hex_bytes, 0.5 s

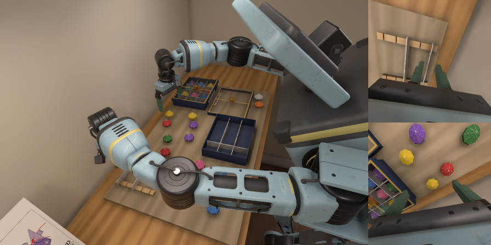R -112 598 845, 0 100 0, -67 0 -74, 110. L -278 626 518, 0 100 0, -93 0 38, 30. Base. Camera 693, -6 65 76, 100 9 0

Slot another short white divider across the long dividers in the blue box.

8008008008008008000007297E3979800800800BA9800800800
